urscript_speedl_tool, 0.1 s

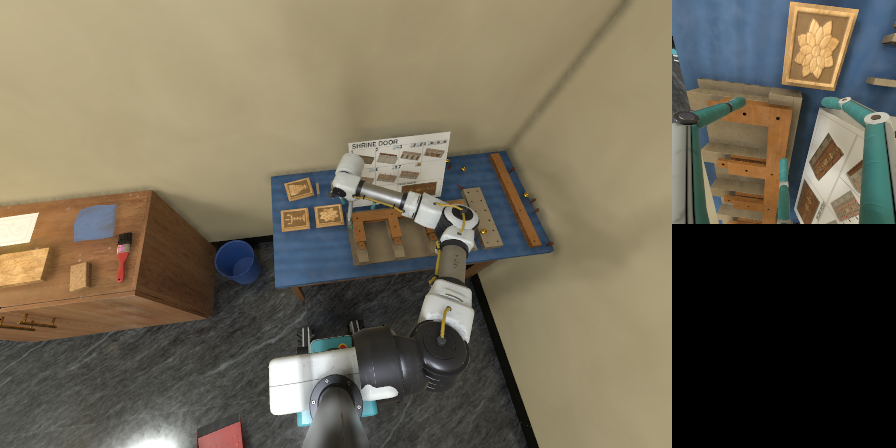R 78 1054 556, 12 99 -4, 27 0 96, 129, tips 0 -71 199, 61 35 199, -61 35 200. Base. Camera 1155, 0 90 43, 100 0 0

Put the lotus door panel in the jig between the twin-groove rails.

speedl(in_tool([0.183, 0.005, 0.037, -0.14, -0.05, 0.26]), a=5)
rq_move(67)
set_thumb([0.000, 0.000, 0.000])
set_index([0.000, 0.000, 0.000])
set_middle([0.000, 0.000, 0.000])
set_base([0.000, 0.000, 0.00])
